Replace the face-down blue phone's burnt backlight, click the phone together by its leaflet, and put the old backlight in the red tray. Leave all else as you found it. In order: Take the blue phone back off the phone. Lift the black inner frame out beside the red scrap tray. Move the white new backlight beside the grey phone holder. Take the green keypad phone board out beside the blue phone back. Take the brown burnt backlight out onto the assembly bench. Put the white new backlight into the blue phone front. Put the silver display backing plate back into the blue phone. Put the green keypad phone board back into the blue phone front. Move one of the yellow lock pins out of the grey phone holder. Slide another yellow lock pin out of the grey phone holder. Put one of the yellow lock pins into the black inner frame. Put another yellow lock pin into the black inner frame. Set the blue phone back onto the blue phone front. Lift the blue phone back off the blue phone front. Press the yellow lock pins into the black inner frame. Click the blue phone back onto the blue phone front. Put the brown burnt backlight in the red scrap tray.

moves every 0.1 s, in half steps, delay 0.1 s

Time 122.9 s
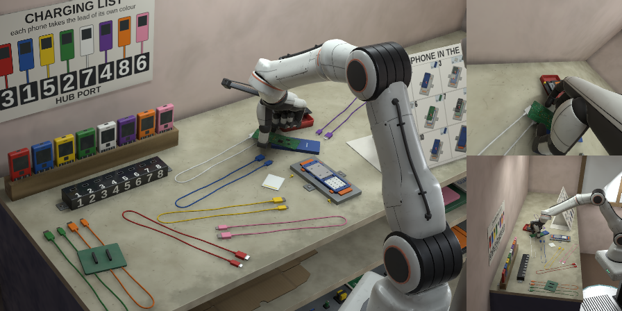C534 R551780685501600502537498593028t523532654i524600656m509562592r486559583l469559574e587665572

Rm500500508r501497505l501499504
Rm500500506r500498504
Rr500500503l500500502
Rr500500503l500500502
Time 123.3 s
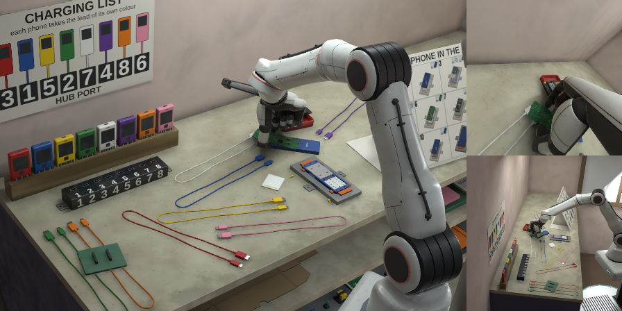C534 R551780685501600502537498593028t523532654i523600656m509561604r486555589l469557579e587665572

Rr500501502l500500502
Rr500501502l500500502
Rl500500502
Rr500501502
Rm500500501l501499501
Rl501499501
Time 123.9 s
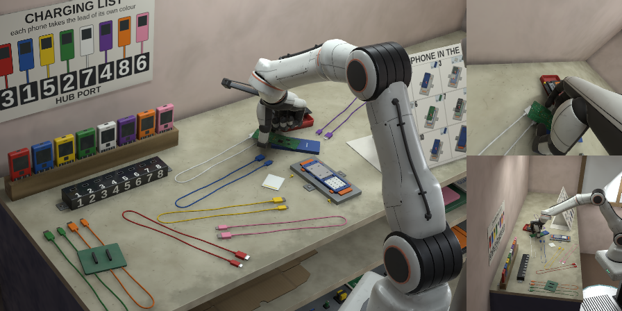C534 R551780685501600502537498593028t523532654i523600656m509562605r486557593l469556583e587665572

Rl501499501
hold
hold
R502496496
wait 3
R500486500i500501500
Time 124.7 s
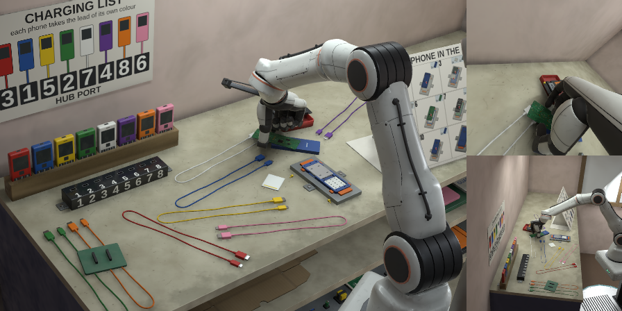C534 R551780685501600502537498593028t523532654i523600656m509562606r486557594l470555584e587665572

R502472498
R507460489500502500500
R516458477500506500500
R531464458500514500500
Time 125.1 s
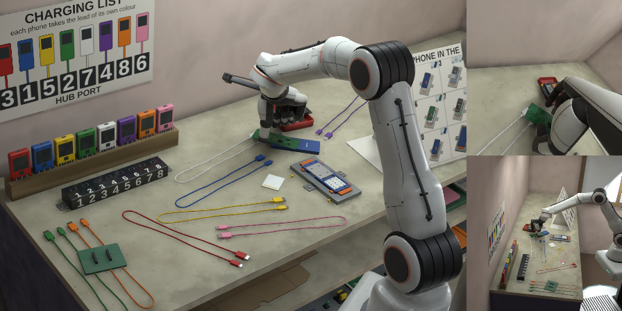C534 R552775684501600502538498593028t523532654i523601656m509562606r486557594l470555584e588663569

R548476438498524500500
R555486426498528500500
R557492424498528498500
R560496421498528498500
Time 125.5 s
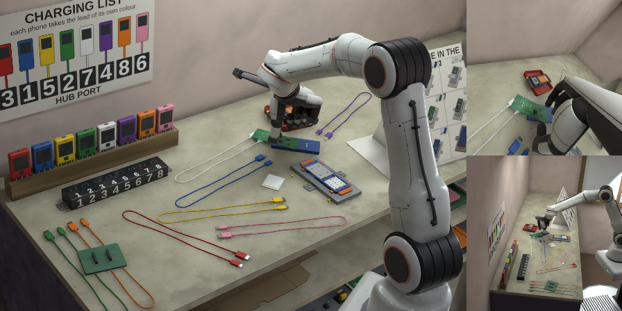C534 R561769672500600502551498586028t523532654i523601656m509562606r486557594l470555584e593657560

R560500421498528498500
R557504426498526498500
R551506430498526496500
R544506441496522496500
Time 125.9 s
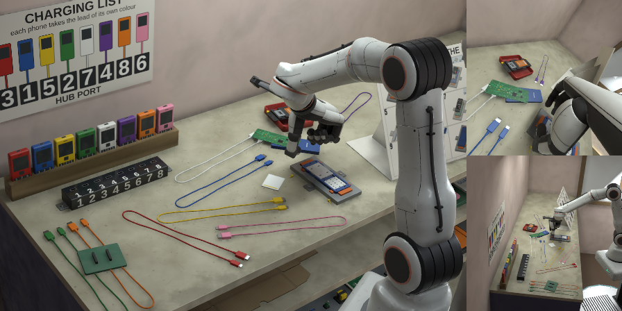C534 R573769656500600503568498574028t523532654i523601656m509562606r486557594l470555584e599651550

R535506453496516498500
R527504464498514498500
R520502474498510498500
R509502485
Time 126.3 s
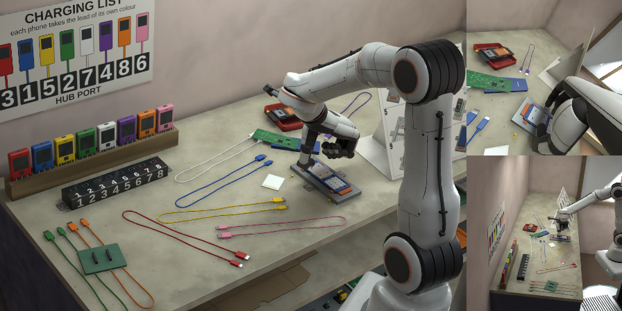C534 R582770646501600502577498564028t523532654i523601656m509562606r486557594l470555584e602649544

R504500496
hold
hold
hold
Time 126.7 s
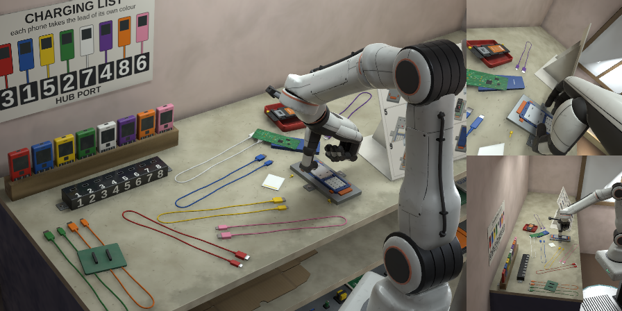C534 R583770644502600501578498562028t523532654i523601656m509562606r486557594l470555584e602649544

hold
R500500500
hold
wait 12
R496510504t500501500i500498500
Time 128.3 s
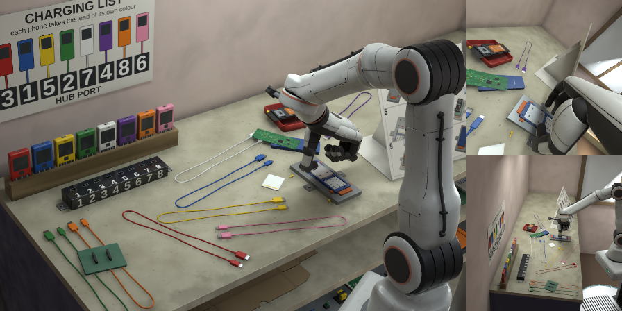C534 R583770644502600501578498562028t523532654i523601656m509562606r486557594l470555584e602649544

R495520510
R495526514i500499500
R497526514
R499522508
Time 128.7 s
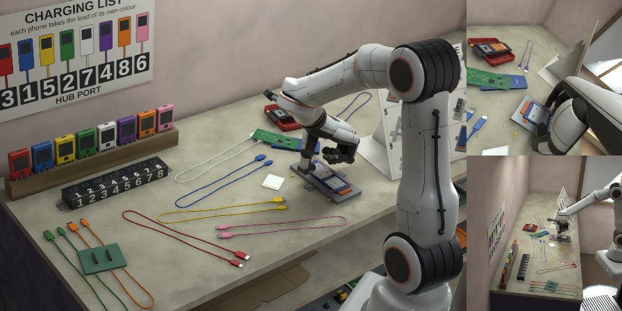C534 R582774646502600501578498562027t523533654i523600656m509562606r486557594l470555584e600651548

R500514502
R500506500
hold
R500498498
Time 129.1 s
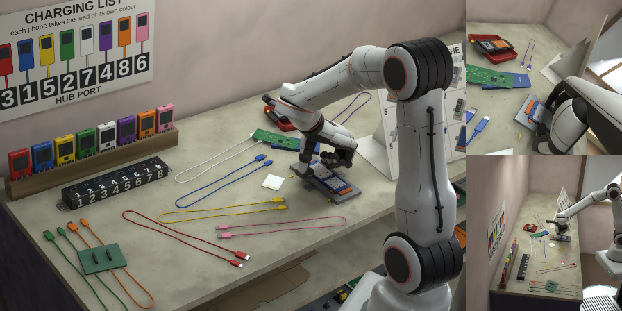C534 R582778647502600501578498562027t523533654i523600656m509562606r486557594l470555584e598652550

hold
Rt501504500i500497500
Rt501507500i501495500
Ri501495500
Ri501495500
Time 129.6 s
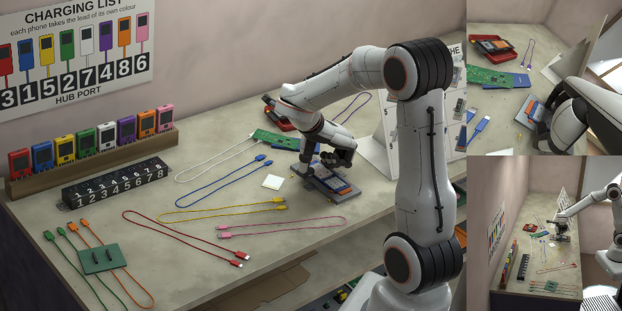C534 R581778647502600501578498562021t524537654i524596656m509562606r486557594l470555584e598652550

Rt500499500i500499500
Rt500501499i500497498m500500497r499501497l500500498
Rt500502499i500497498m500499495r500500496l501500496
Rt500504499i500496499r500500496
Rm500500495r500500496l501501496
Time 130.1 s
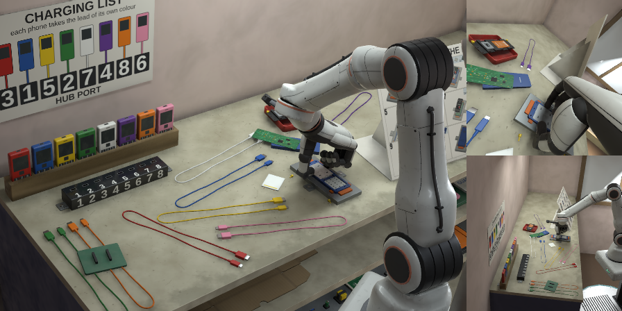C534 R581778647502600501578498562020t524537655i524595656m509561602r486557590l470555581e598652550

Rm500500495r500500496l501501496
Rm500500496r500501496
Rm500500496r500501496l500501497
R500492500
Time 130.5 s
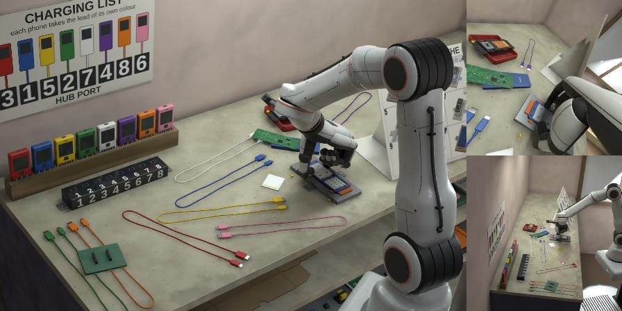C534 R581778647502600501578498562020t524537655i524595657m509561596r487557586l470557577e598652550

R500486500m500501497r499501497l500501498
R500480498
R502478498m500502498r499502498l500501499
hold
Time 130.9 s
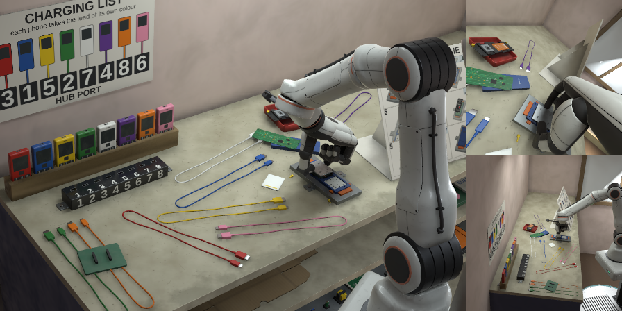C534 R581775647502600501578498562021t524537655i524595657m509562593r486558582l470558575e599651549

R500494500
hold
hold
R497496486500498500500
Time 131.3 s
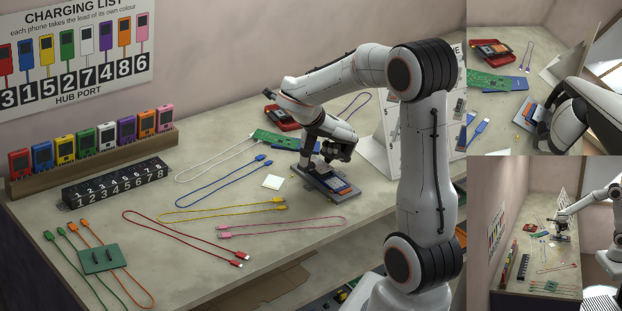C534 R581774647502600501578498562021t524537655i524595657m509563592r486559582l469559574e600651548

R492492471500494500500
R485492453500490500500
R480496439500486500500
R475500428500482500500
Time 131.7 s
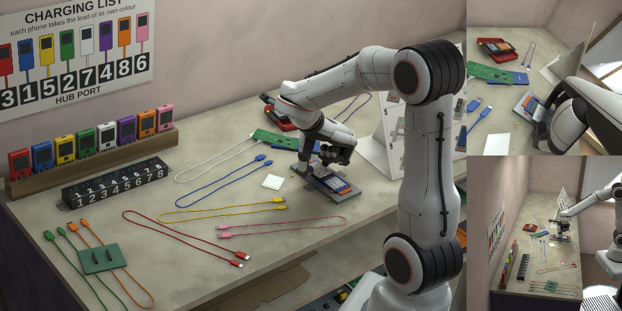C534 R579773640502600501575498567021t524537655i524595657m509563592r486560582l469559574e601649543

R474502424500482502500
R472506422498482502500
R474514424498482500500
R482526443498486500500
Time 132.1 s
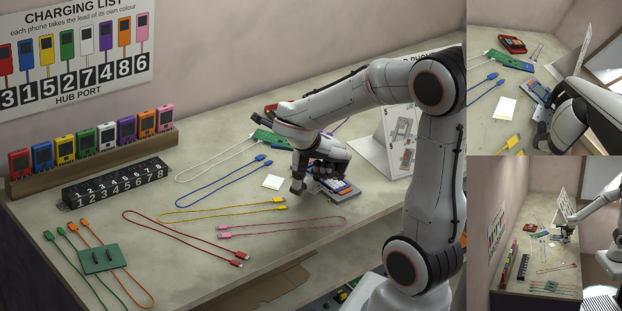C534 R573773623501600503564497576021t524537655i524595657m509563592r486560582l469559574e606647532

R489536463496492502500
R495534482496496502500
R500526494
R500512500
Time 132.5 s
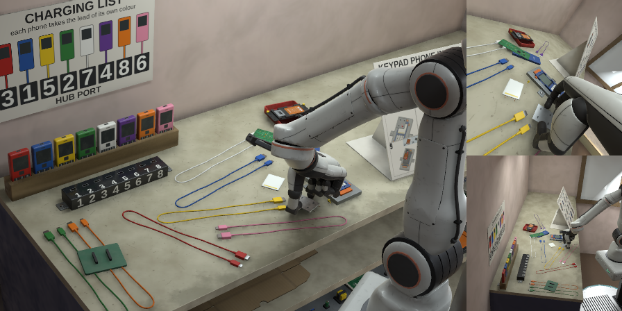C534 R570781616501600502560498580021t524537655i524595657m509563592r486560582l469559574e607647531

hold
hold
Rt500502499i500498499
Rt500500499i500499500
Rt500499500i500501500
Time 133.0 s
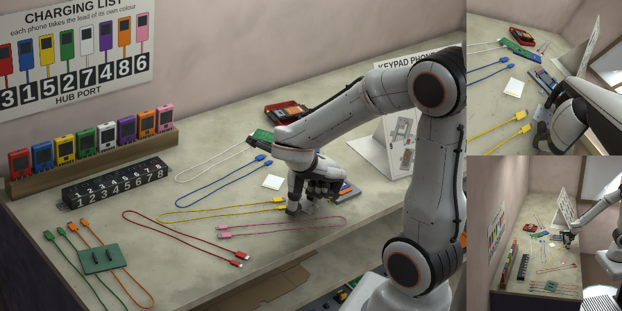C534 R570781616501600501560498580022t524537655i524595657m509563592r486560582l469559574e606647532

Rt500498500i500502500
Rt500497500i500503500
Rt499496500i499504500
Rt500498500
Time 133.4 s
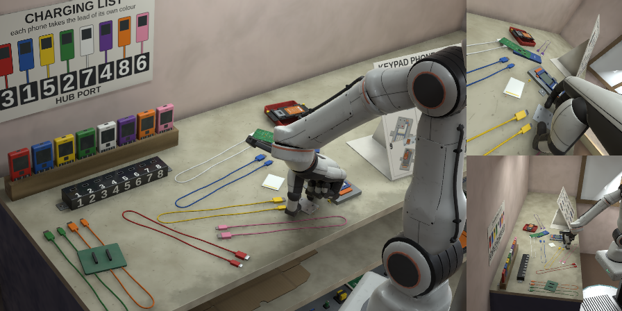C534 R570781616501600501560498580024t524535654i524597657m509563592r486560582l469559574e606647532

hold
hold
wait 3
R500486500t500499500i500502500
R498472502500502500500
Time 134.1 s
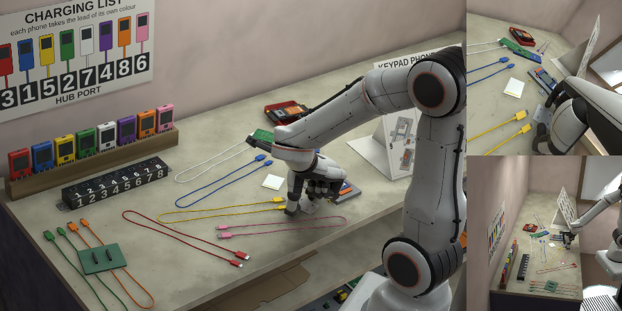C534 R570781616501600501560498580028t523533654i523600657m509563592r486560582l469559574e606647532

R492468507500510500500m500499506r500499503l500499502
R487470511500518500500m500499508r501499503l499500504
R485478513500526498500m500500509r501498508l500498507
R483484515498532498500m500500507r500499507l501499504
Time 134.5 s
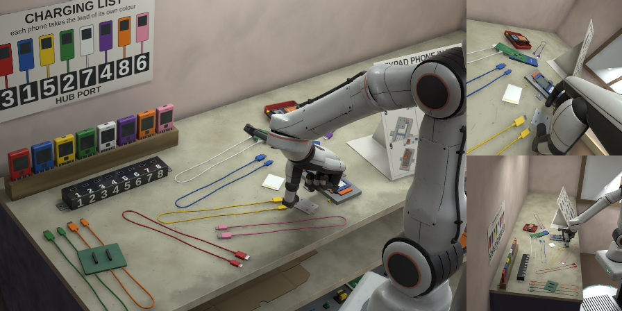C534 R569775618501600502566498575029t524532654i523602657m509562597r486559584l469558576e606647531

R481488517498536500500r499499506l501500502
R481492515500536500500m500499503l501500502
R479494516500534500500r500500503
R477494518498534500500m500500501
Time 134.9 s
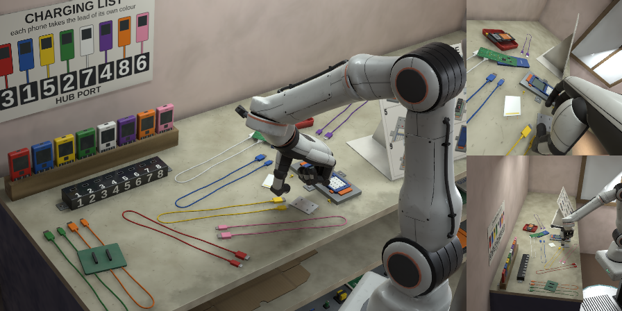C534 R565772621501600501583498556029t524532654i523602657m509562604r486557592l469557581e599648538

R479496520498534500500l500499502
R479500520500534500500
R477502518500534500500
R477504520500534500500l501500501
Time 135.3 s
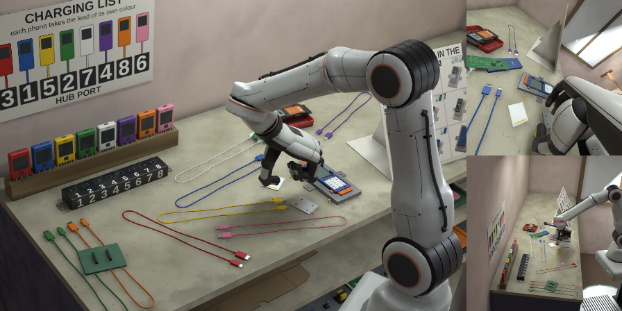C534 R560771625501600501595498532029t524532654i523602657m509562605r486557594l469556584e590652547

R479506520500534500500
R481506515498534500500
R483504513500534500500
R483506515500532500500
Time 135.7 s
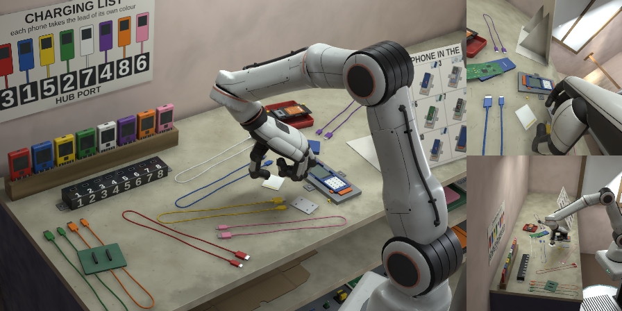C534 R555773629502600500600498505029t524532654i523602657m509562605r486557594l470556585e582659556

R483508515500530502500
R485506513500526502500
R492502507500516500500
hold
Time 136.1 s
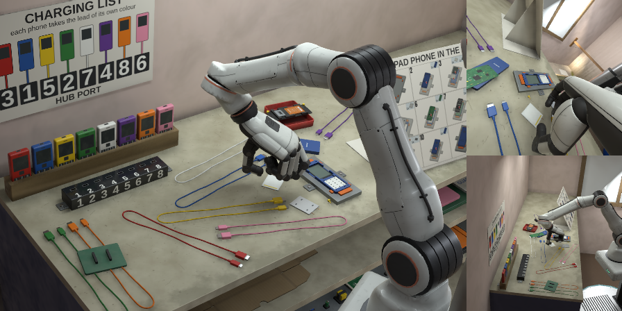C534 R551774632502600500598498482029t524532654i523602657m509562605r486557594l470556585e577665564

hold
R502498500
hold
hold
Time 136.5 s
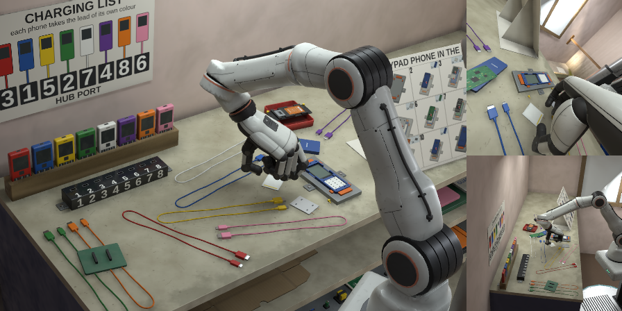C534 R551774633502600500598498479029t524532654i523602657m509562605r486557594l470556585e577666565

hold
hold
hold
hold
hold
hold
hold
R502498498
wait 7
R507506508500506502500t500501500i500499499
R509516515500514502500
R509524519500518500500i500499500
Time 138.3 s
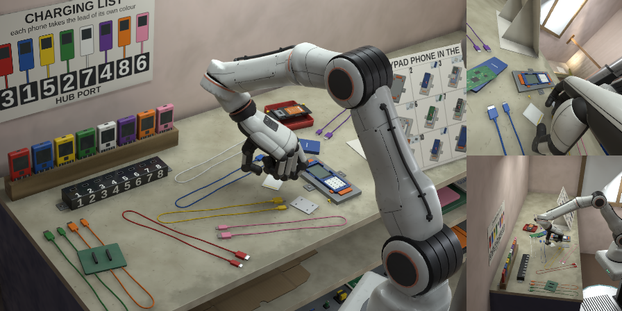C534 R551775633502600500597498478029t523532654i523601656m509562605r486557594l470556585e577666565

R509526517500520500500
R507522512500512500500
R504514506
R502506500
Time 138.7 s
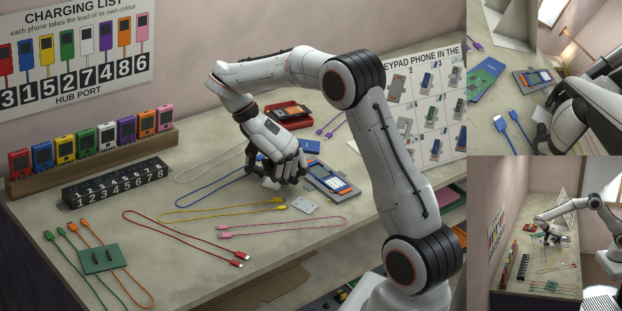C534 R553781637502600499594498466027t524533654i523600656m509562605r486557594l470556585e576671571

hold
hold
Rt500505500i500497500
Rt501507500i501495500
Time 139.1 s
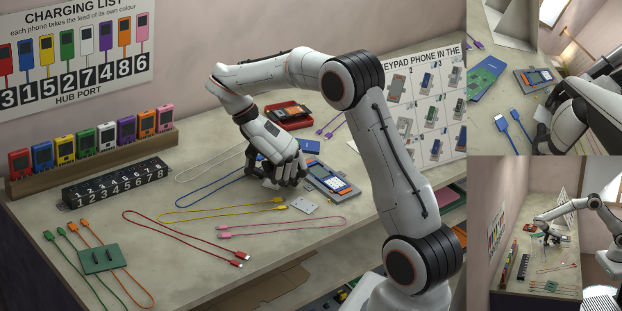C534 R553782637502600499594498466027t524533654i523600656m509562605r486557594l470556585e575671572

Ri501495500
Ri500495500
Rt499498500i500499500
Rt499501499i500497498m500500497r500500497l500500498
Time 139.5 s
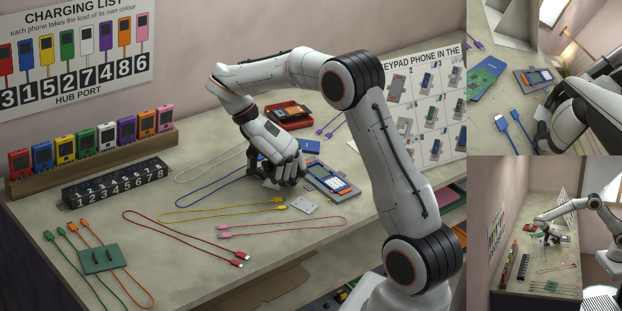C534 R553781637502600499594498466020t524538655i524596657m509562605r486557594l470556585e575671572

Rt500502499m500499495r500500496l501500496
Rt501504499i501496499r500500496
Rm500500495r500500496l501501496
Rt500504499m500500495r500500496l501501496
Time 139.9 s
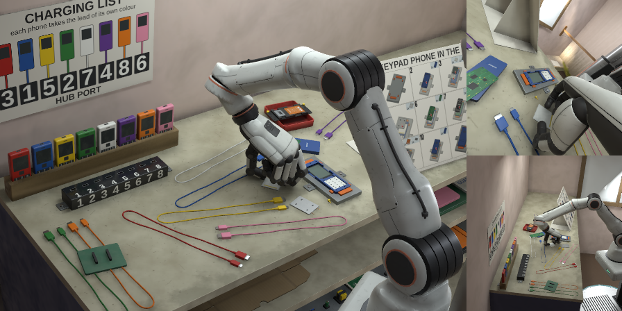C534 R553782637502600499594498466020t524537655i524595656m509561600r486557590l470556581e575671572

Rm500500496r500500496
Rm500500496r500501496l500501497
R502486500
R504474500m500501497r499501497l500501498
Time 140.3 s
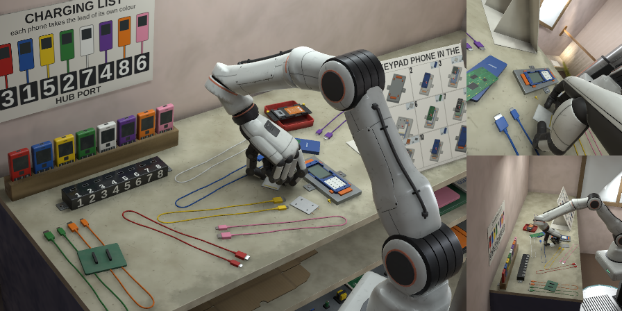C534 R553781637502600499594498466020t524537655i524595657m509561594r486557585l470558576e575671572

R512468501500492500500
R520470505498482500500m500502498r499502498l500501499
R527476508498472498500
R531484510498466498500
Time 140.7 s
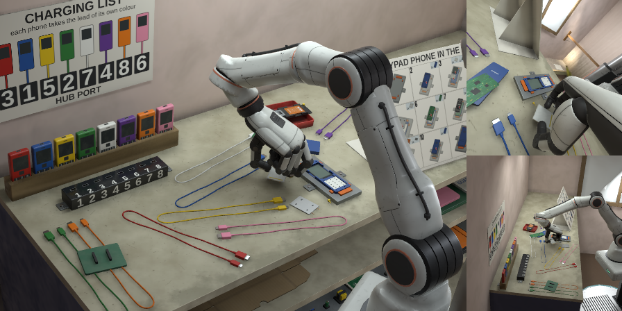C534 R556775638502600499597498475021t524537655i524595657m509563592r486559582l469559575e578668569

R533488510498464498500
R537490509498464496500
R537492509498464496500
R535496509498464496500
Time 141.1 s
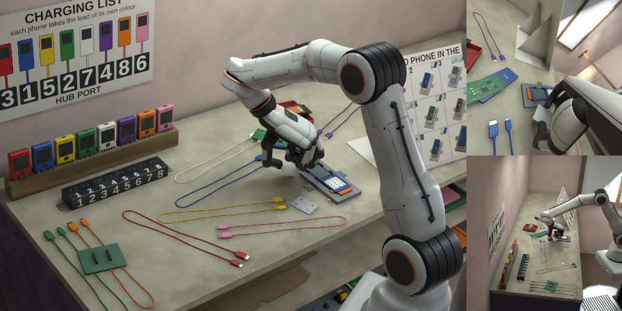C534 R563773641504600497600496503022t524537655i524595657m509564591r486559582l469559574e582662564

R537498509498464496500
R539500511498464496500
R537500509500466498500
R537502509500464496500
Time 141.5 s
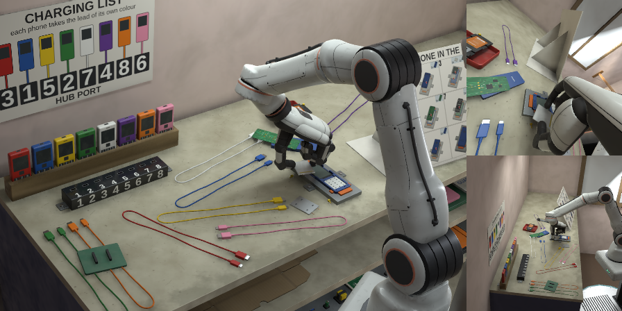C534 R571773643507600496595494530022t524537655i524595657m509564591r486559582l469559574e588658559

R533504508500464496500
R533504508500466496500
R533504508502468498500
R527504506502474498500
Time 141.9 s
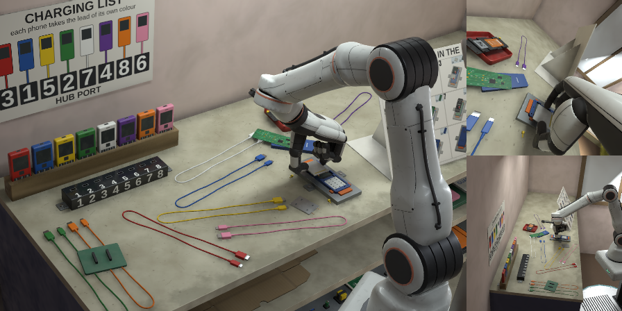C534 R579774646511599497584493555022t524537655i524595657m509564591r486559582l469559574e593654554

R516502503502484498500
hold
hold
hold
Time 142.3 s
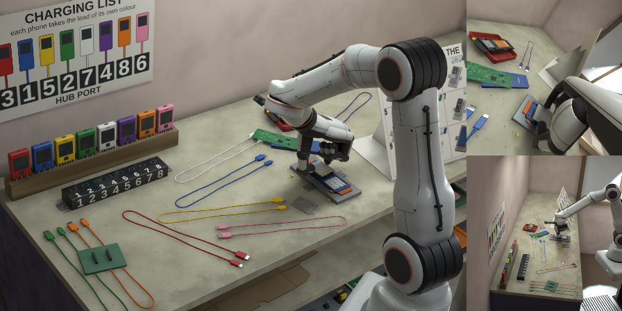C534 R582775647512599498577492563022t524537655i524595657m509564591r486559582l469559574e596653552

hold
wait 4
R502500502
R504502506498502502500
R504504504
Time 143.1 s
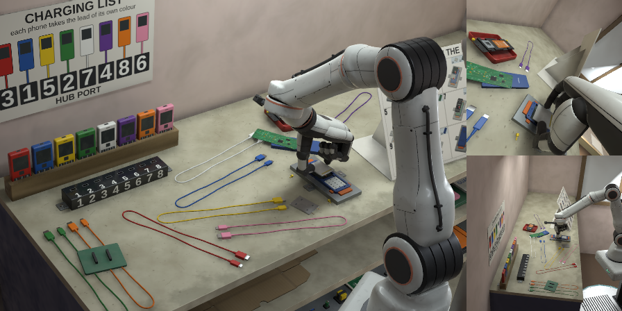C534 R582775647512599499577491563022t524537655i524595657m509564591r486559582l469559574e596653552

R502504500500500500500
R500504498
hold
R498502500
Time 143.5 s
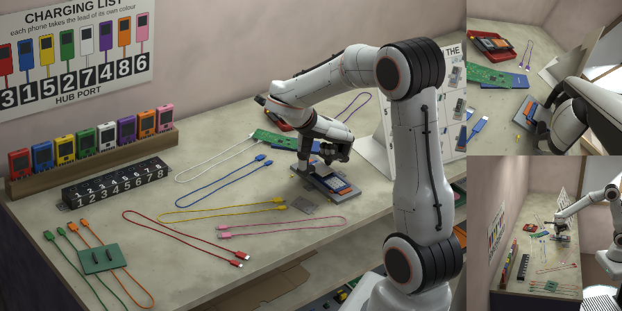C534 R582776647511599498578492562022t524537655i524595657m509564591r486559582l469559574e596653553

hold
R498500500502500502500
R498500500502500504500
R500502498503500510500
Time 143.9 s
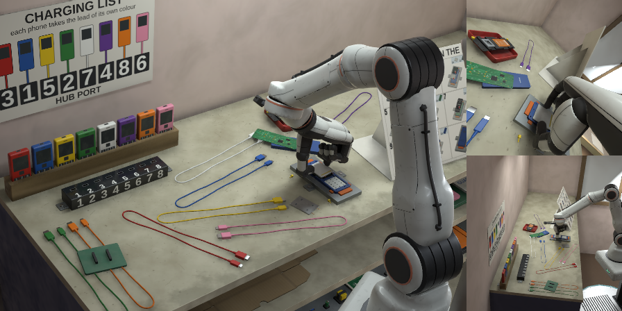C534 R581776648511599498578492562022t524537655i524595657m509564591r486559582l469559574e595653553

R504504498503500514500
R506506498505500516500
R506506498505500514500
R504504498503500508500
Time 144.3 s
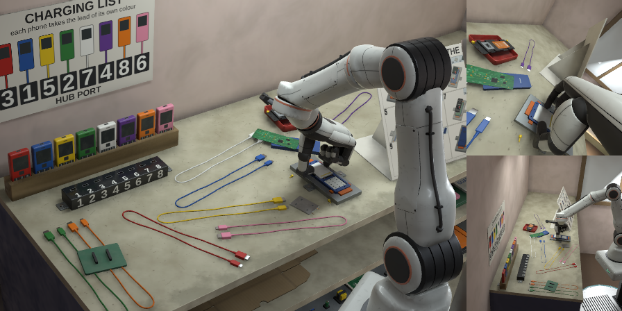C534 R581777648502600501578498562022t524537654i524596657m509564591r486559582l469559574e598652551

hold
hold
Rt501503499i500497499
Rt500501500i500499500
Rt500499500i500501500
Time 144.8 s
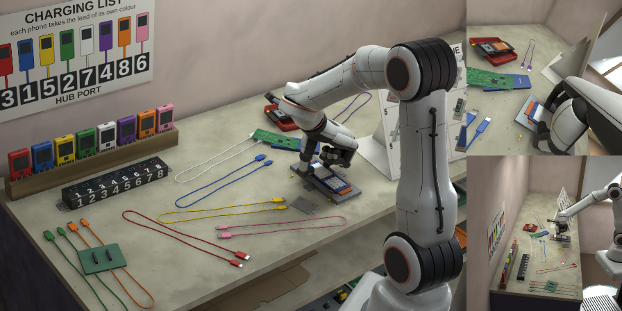C534 R581777648498600502578500562022t524537654i524595657m509564591r486559582l469559574e599651549

Rt500498500i500502500
Rt500497500i500503500
Ri500503500
Rt499496501
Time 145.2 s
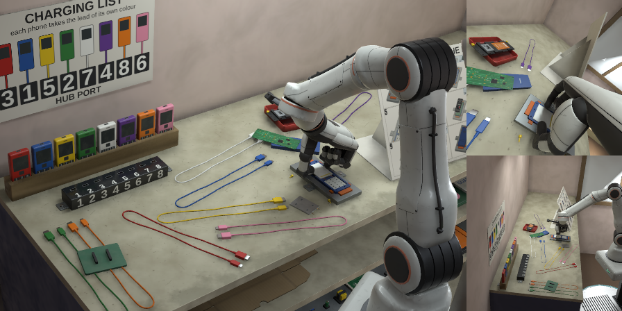C534 R581778648498600502578500562023t524536653i524597657m509564591r486559582l469559574e599651549

Rt499496501
Rt499496501
Rt499498501i499501500m500499503r500499502l500499502
Rt500501500m500499507r500500505l500500504
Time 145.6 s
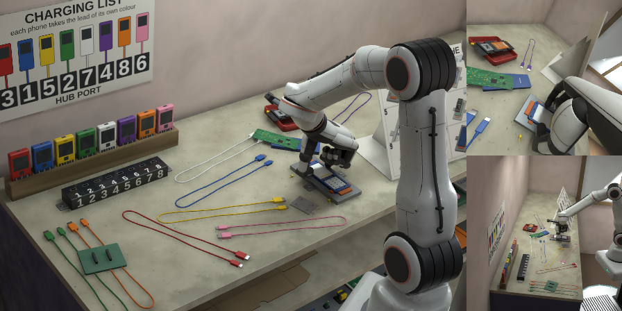C534 R581778648498600502578500562028t523532654i524599657m509564591r486559582l469559574e599651550

Rm500499510r500499506l501497507
Rm500500508r500499503l501499504
Rm500500506r500500503l500500502
Rr500500503l500500502
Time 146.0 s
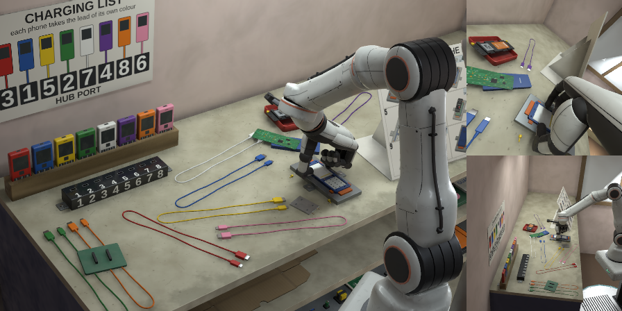C534 R581778648499600502578500562027t523533654i523600657m509562601r486558588l469557581e599651550

Rt500499500i500501499m500499502
R502490498r500500503
R504480496i500501500m500500501r500500503l501499501
R505474490500500498500l501499501
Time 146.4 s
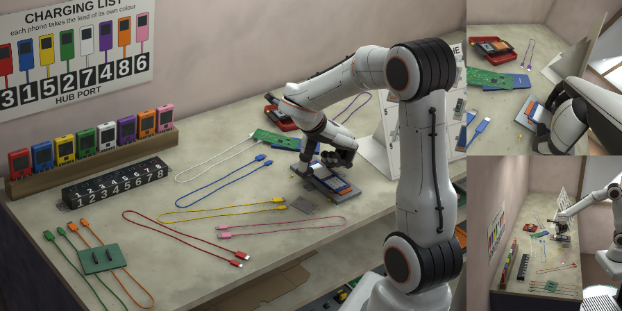C534 R581777648499600502578500562028t523532654i523601656m509562605r486558591l469557583e599651549

R505472486500500496500r500499502l501499501
R505476486r500499501l501500501
R505482490498500498500
R504492494498500498500
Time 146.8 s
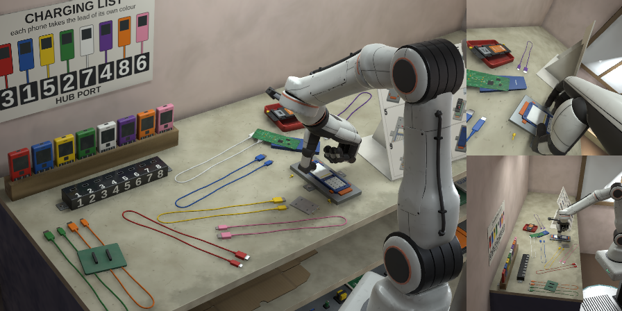C534 R583772645500600502578498562029t523532654i523601657m509562605r486557594l470555584e601649545

hold
hold
hold
hold
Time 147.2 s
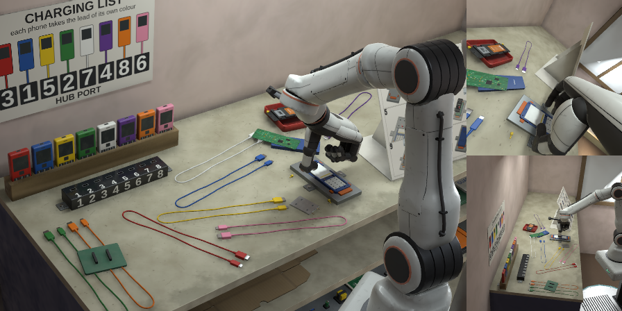C534 R583771644501600501578498562029t523532654i523601657m509562606r486557594l470556584e602649544

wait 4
R495494482500496500500
R487490463500492500500
R482492441500486500500
R479500429500482500500
